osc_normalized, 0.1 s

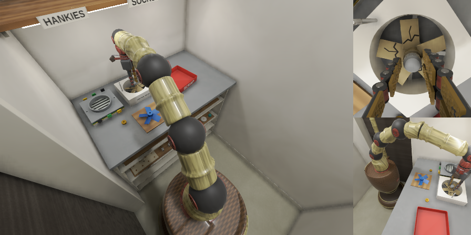R 791 -134 887, 1 0 -100, 79 -61 1, 36. Base. Camera 36 142 1512, 45 -39 -80, -65 -76 0

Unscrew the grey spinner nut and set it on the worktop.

[-0.001, -0.003, -0.001, 0.000, 0.000, 0.000, 0.71, 0.000, 0.000, 0.000]
